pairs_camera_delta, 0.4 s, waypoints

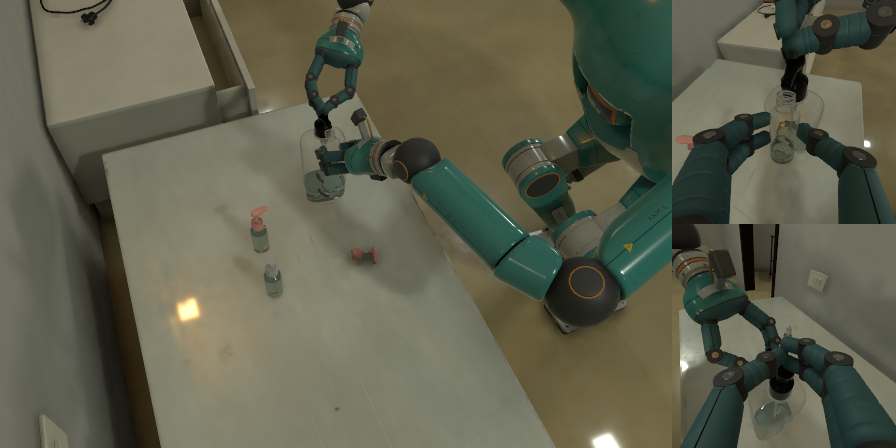R -21 -213 1121, -25 94 -25, -96 -26 -3, 0, tips 0 -4 145, 12 4 146, -12 5 146. L 0 -132 1145, -52 -16 84, 80 -43 42, 25, tips 0 21 145, 12 -21 146, -12 -21 146. Camera 1455, 0 -58 -81

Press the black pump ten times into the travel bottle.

R: position x=+1 y=+7 z=+12 rotation rx=+1.1 ry=+0.8 rz=-0.7 thumb thumb_x=+0 thumb_y=+2 thumb_z=-1 index index_x=+0 index_y=-2 index_z=-1 middle middle_x=+0 middle_y=-3 middle_z=-1 | L: position x=-1 y=+0 z=+1 rotation rx=+0.4 ry=+0.2 rz=+0.1 grip=-15 thumb thumb_x=+0 thumb_y=-14 thumb_z=-5 index index_x=+0 index_y=+11 index_z=-3 middle middle_x=+0 middle_y=+11 middle_z=-3
